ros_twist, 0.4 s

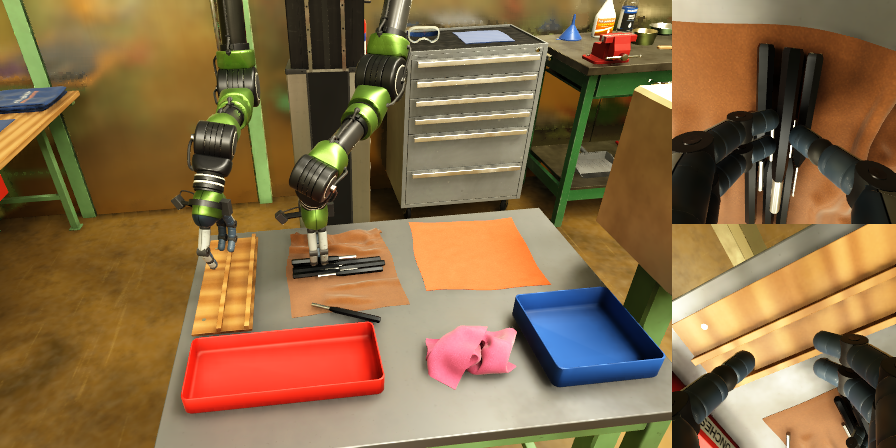R 558 -214 953, 0 1 -100, -97 23 0, 44, tips 0 -31 146, 12 30 147, -12 30 147. L 488 -13 889, 6 2 -100, -99 -15 -7, 8, tips 0 12 145, 12 -12 146, -12 -13 147. Base. Camera 1395 76 1560, -84 -4 -54, -3 100 -4

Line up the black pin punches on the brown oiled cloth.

right_twist: {linear: {x: 0.000, y: 0.000, z: 0.000}, angular: {x: 0.00, y: 0.00, z: 0.00}}
right_gripper: {position: 0.044}
right_thumb: {thumb_x: 0.000, thumb_y: 0.000, thumb_z: 0.000}
right_index: {index_x: 0.000, index_y: 0.000, index_z: 0.000}
right_middle: {middle_x: 0.000, middle_y: 0.000, middle_z: 0.000}
left_twist: {linear: {x: -0.001, y: 0.002, z: -0.016}, angular: {x: 0.00, y: 0.00, z: 0.00}}
left_gripper: {position: 0.000}
left_thumb: {thumb_x: 0.000, thumb_y: 0.000, thumb_z: 0.000}
left_index: {index_x: 0.000, index_y: 0.000, index_z: 0.000}
left_middle: {middle_x: 0.000, middle_y: 0.000, middle_z: 0.000}
cmd_vel: {linear: {x: 0.000, y: 0.000}, angular: {z: 0.000}}
